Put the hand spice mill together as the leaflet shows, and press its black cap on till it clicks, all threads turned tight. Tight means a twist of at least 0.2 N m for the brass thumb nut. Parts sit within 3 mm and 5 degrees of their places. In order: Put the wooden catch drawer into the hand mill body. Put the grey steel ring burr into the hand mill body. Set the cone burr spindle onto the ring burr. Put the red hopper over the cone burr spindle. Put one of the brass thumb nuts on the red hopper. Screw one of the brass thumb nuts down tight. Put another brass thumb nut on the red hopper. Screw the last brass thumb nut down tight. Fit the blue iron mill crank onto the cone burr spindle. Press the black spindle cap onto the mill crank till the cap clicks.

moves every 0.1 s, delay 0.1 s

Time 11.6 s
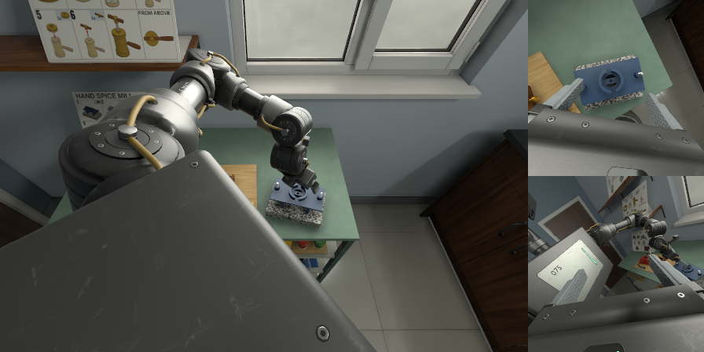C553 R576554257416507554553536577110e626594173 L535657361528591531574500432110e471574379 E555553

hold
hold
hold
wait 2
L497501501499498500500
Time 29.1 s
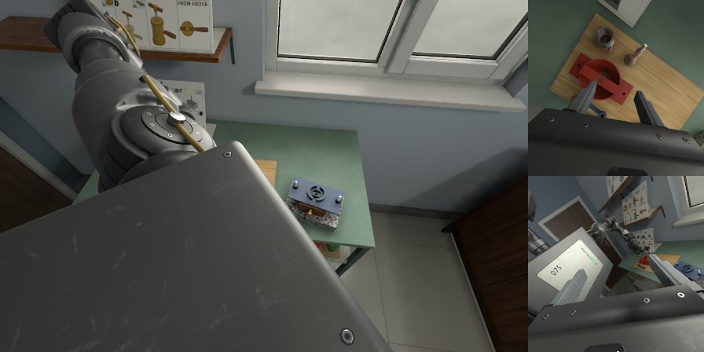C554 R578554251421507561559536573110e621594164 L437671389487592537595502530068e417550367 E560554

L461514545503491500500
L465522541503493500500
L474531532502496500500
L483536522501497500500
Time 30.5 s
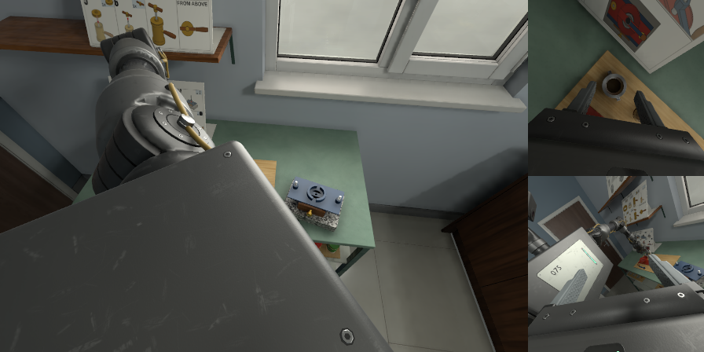C554 R578555251421507561559536573110e621594164 L419690413482591539591500542068e430564374 E560554

L499504501
L498510503e503511499
L497516505e506518499
L496519506
L497516506
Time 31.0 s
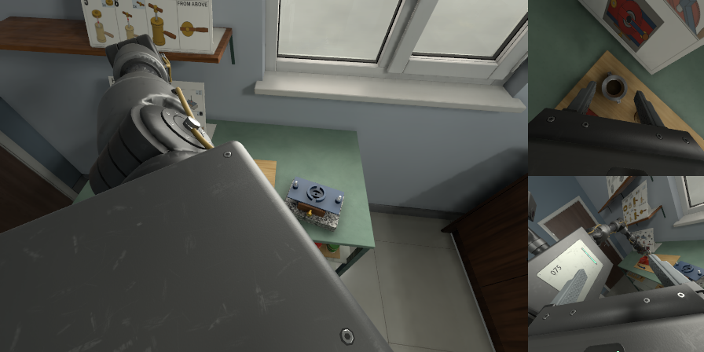C554 R578555251421507561559536573110e621594164 L419693414482591538591500542068e431568374 E560554

L498510504
hold
L500501500
hold
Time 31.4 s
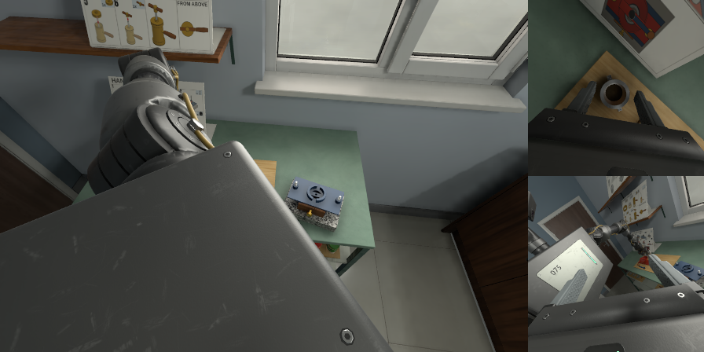C554 R578555251421507561559536573110e621594164 L418698415482591538591500542068e434573373 E560554

L500500500500500500469
hold
hold
hold
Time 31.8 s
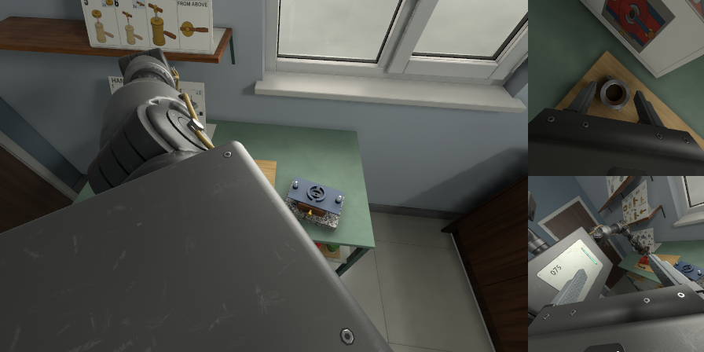C554 R578555251421507561559536573110e621594164 L418698415482591538591500542060e434574374 E560554

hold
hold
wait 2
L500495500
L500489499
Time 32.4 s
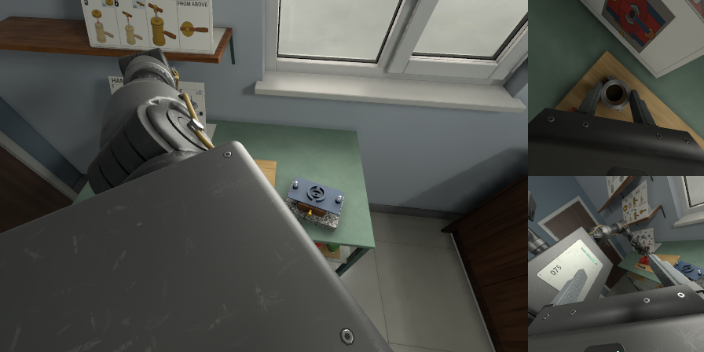C554 R578555251421507561559536573110e621594164 L418698415482591538591500542049e434574374 E560554

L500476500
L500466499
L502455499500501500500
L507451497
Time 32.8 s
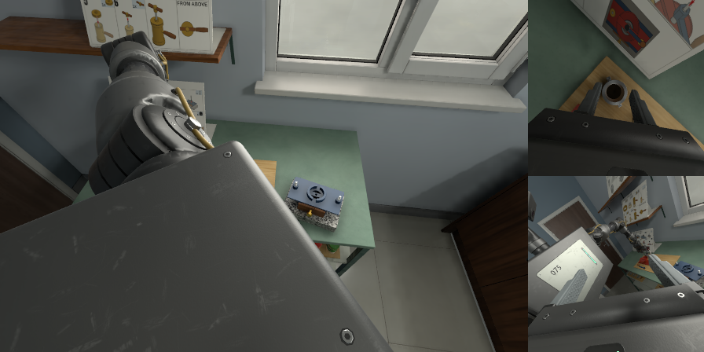C554 R578555251421507560559536573110e621594164 L418688415482590539591500542050e430566373 E560554

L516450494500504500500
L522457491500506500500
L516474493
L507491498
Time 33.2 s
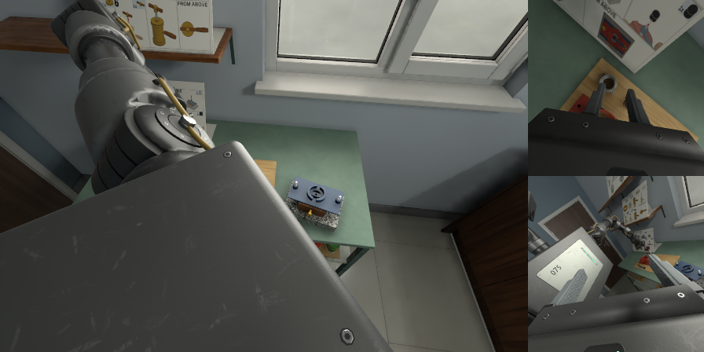C554 R578555251421507560559536573110e621594164 L424670413484590540593500537037e419550369 E560554

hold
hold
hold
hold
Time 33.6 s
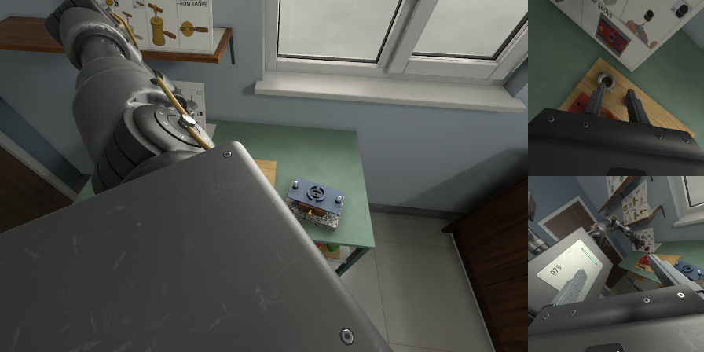C554 R578555251421507561559536573110e621594163 L425669413484590540593500537037e418548368 E560554

hold
L500498499500500500503
L499498500500499500519
L497503499500496500500
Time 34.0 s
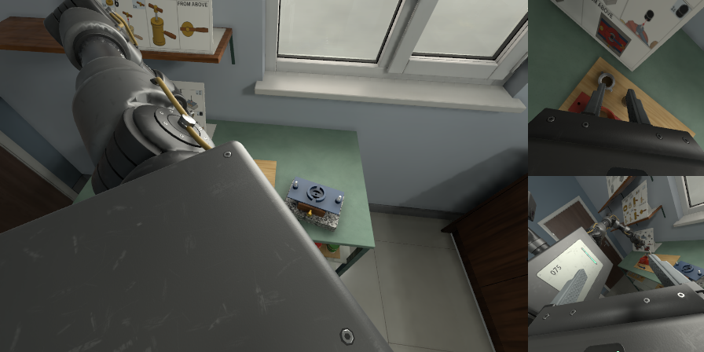C554 R578555251421507561559536573110e621594164 L425669413484590540593500537038e418548368 E560554

L494512498500494500524
L492524496500492500500
L491532496500491500500
L493536497500492500500
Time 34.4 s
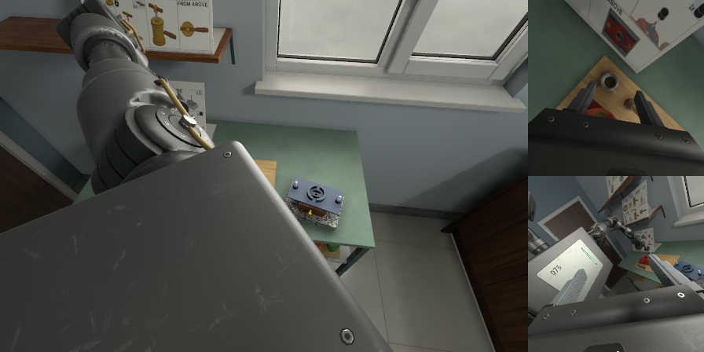C554 R578555251421507561559536573110e621594164 L422675412481590538589500545068e420551370 E560554

L495534499500495500500
L496527501
L497519501
L498511502
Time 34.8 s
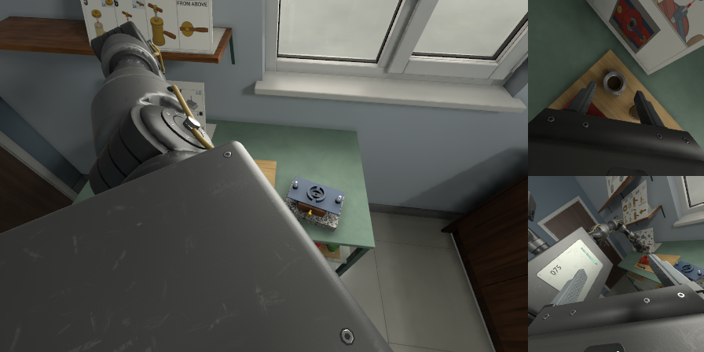C554 R578555251421507561559536573110e621594163 L420687412479591537587500550068e428562373 E560554

L499506501
hold
hold
hold
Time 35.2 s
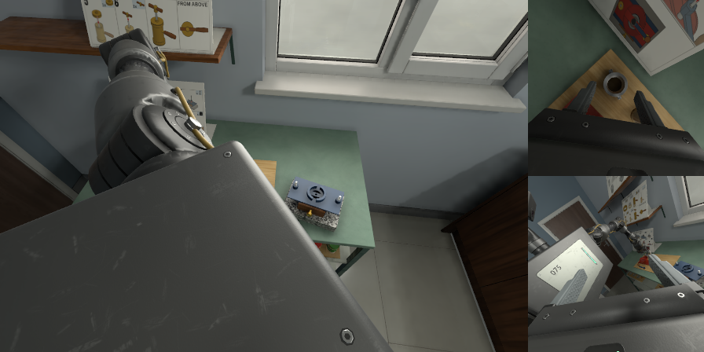C554 R578555251421507561559536573110e621594164 L420690412479590537587500550068e430565373 E560554

L499504502
L497510505
L496517507
L495519508
L496516506
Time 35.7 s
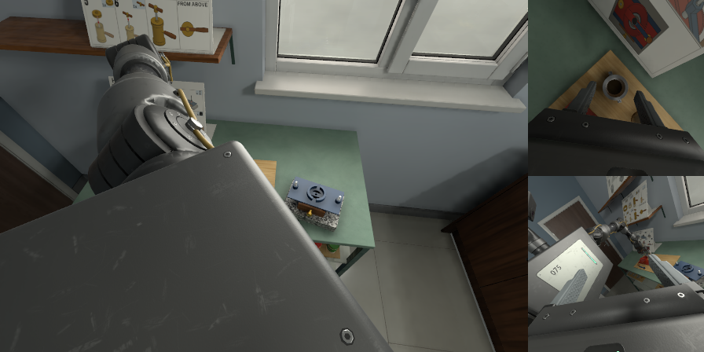C554 R578555251421507561559536573110e621594164 L419693414479591537587500550068e432569374 E560554

L497510504
hold
L499501500500500500500
hold
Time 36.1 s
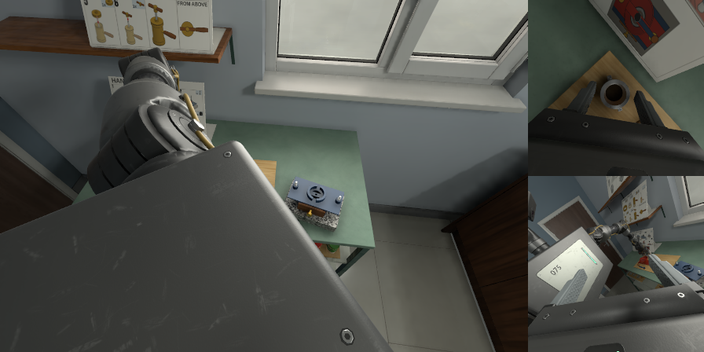C554 R578555251421507561559536573110e621594164 L418698416479590537587500550068e434574373 E560554

L500500500500500500469
hold
hold
hold
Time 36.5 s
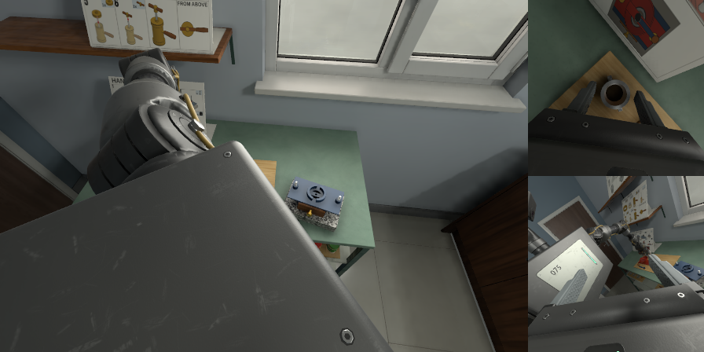C554 R578555251421507561559536573110e621594164 L418698416479591537587500550063e434574374 E560554

hold
hold
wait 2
L500495499
L500489499
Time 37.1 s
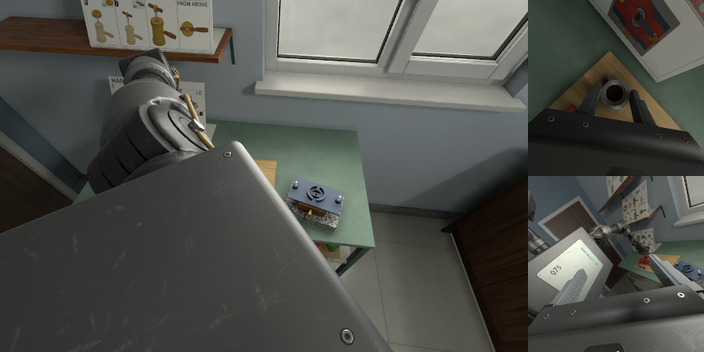C554 R578555251421507561559536573110e621594164 L418698416479591537587500550049e434574374 E560554

L499476500
L500464500
L501455500
L504451499500501499500
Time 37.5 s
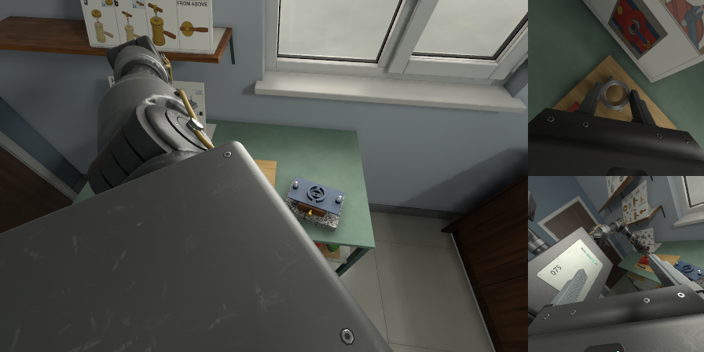C554 R578555251421507561559536573110e621594163 L418690415478590537587500550049e430566373 E560554

L512450495500503499500
L523452491500506500500
L536457486500510500500e478472487
L547463483500514500500e483482489
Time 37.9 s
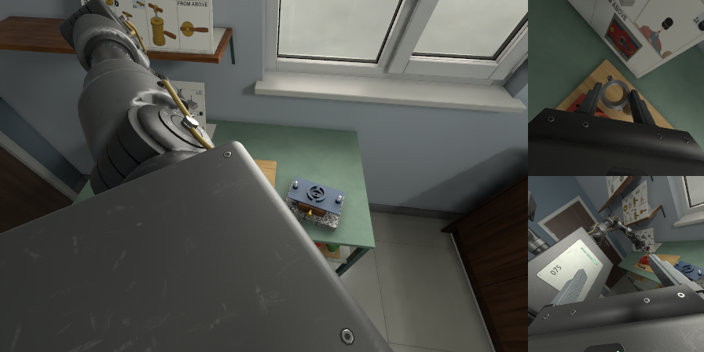C554 R578555251421507560559536573110e621594164 L422671414480591538588500547049e420550369 E560554

L556472479500517500500
L560481477500520500500
L564488475500521500500
L566493474499522500500
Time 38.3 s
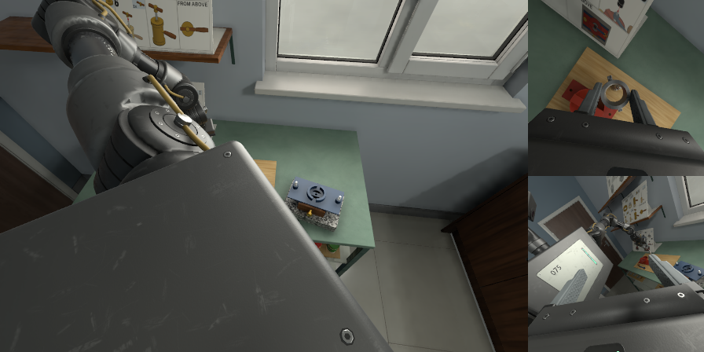C554 R578555251421507560559536573110e621594164 L442660407489590541596500527049e416544366 E560554

L567495474500522500500
L569497473500523499500
L568498473500523499500
L569499472500523500500
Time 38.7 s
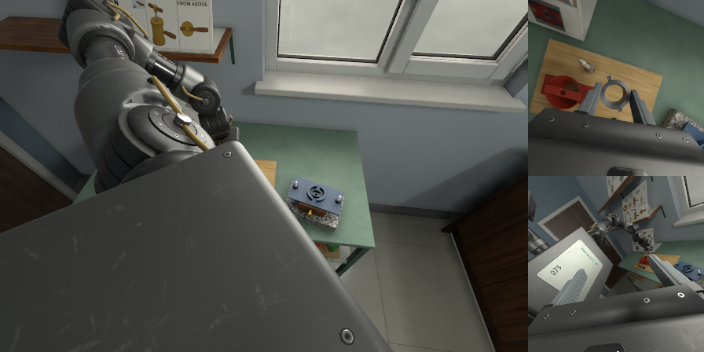C554 R578555251421507561559536573110e621594164 L468658397501591542600500497049e421549370 E560554

L569500472500523500500
L570501471500523500500
L568502472500523500500e544525515
L568503471500523499500
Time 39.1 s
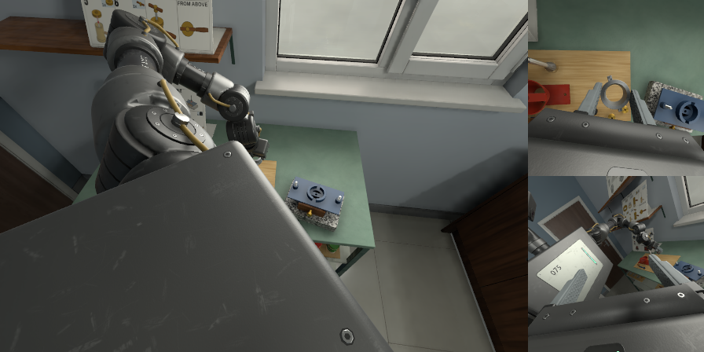C554 R578555251421507561559536573110e621594164 L495658386514591540594500466049e434559376 E560554

L568504472500523499500
L568506470500522500500
L568507470500522500500
L565508472500520500500
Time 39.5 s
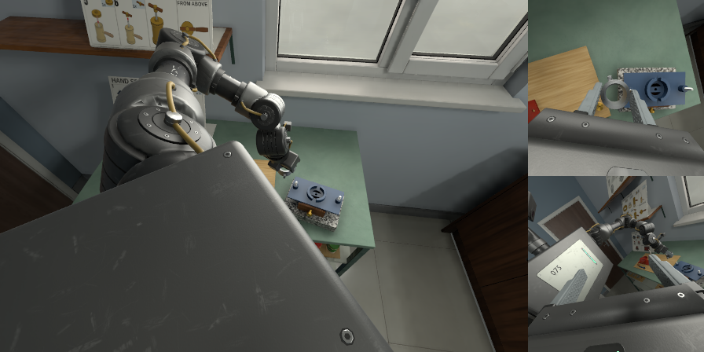C554 R578555251421507561559536573110e621594164 L522660375526591533579500439049e454569381 E560554

L557511475500516499500
L546516480500511499500
L528519487500506500500e527514495
L513518493500503500500
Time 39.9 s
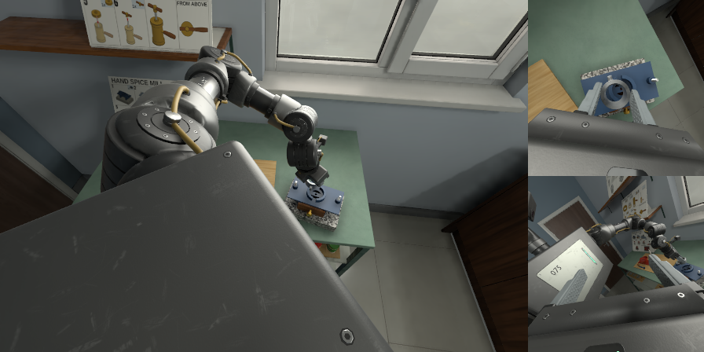C554 R578555251421507561559536573110e620594164 L544665366533591527564500423049e472578380 E560554

L503513498
L499509499
hold
hold
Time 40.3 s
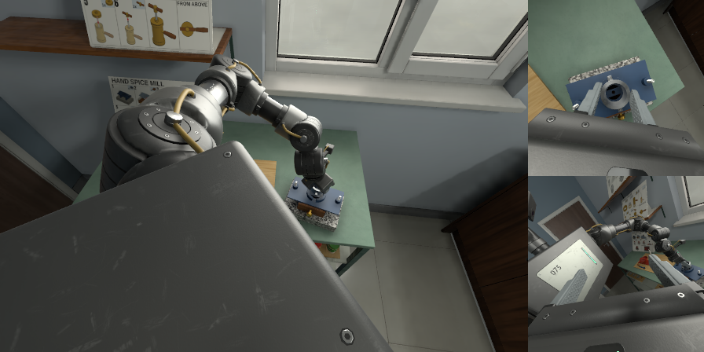C554 R578555251421507561559536573110e621594164 L548671364533591526561500421049e476581379 E560554

hold
L500500500
L499502500
L499504499
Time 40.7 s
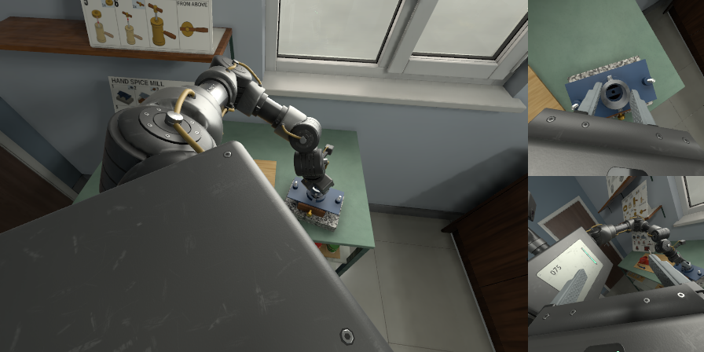C554 R578555251421507561559536573110e620594164 L548671364533591526562500421049e476581379 E560554

L499505499
L500505499
L500505500
L500506499
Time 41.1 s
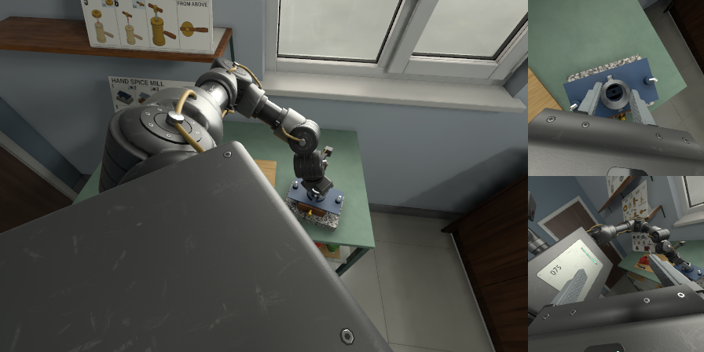C554 R578555251421507561559536573110e621594164 L548673364533591526562500421049e476583378 E560554

L499506499
L499505499
L499505500
L500505500
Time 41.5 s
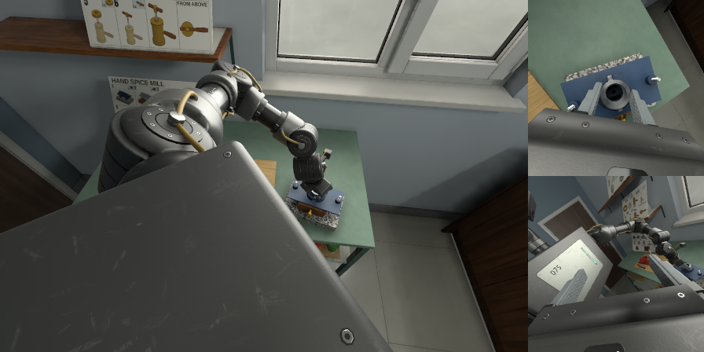C554 R578555251421507561559536573110e621594164 L548676364533591526562500421049e476584378 E560554

L500505500
L500505500
L500504500
hold
